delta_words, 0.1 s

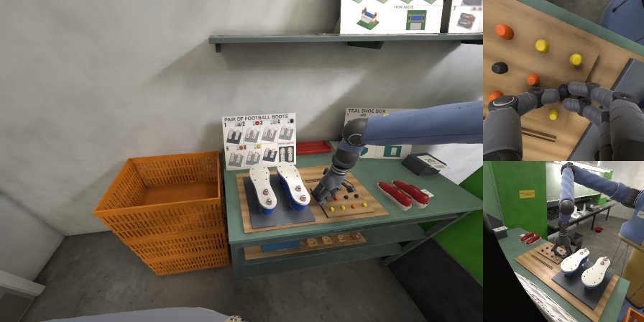R 379 614 466, 0 100 0, -91 0 -42, 8, tips 0 -18 158, 15 17 160, -15 9 160. Base. Camera 640, 0 64 77, 100 0 0

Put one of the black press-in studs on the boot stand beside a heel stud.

R up 1 tipaway 0 close 8t500504498i500497500m500499499
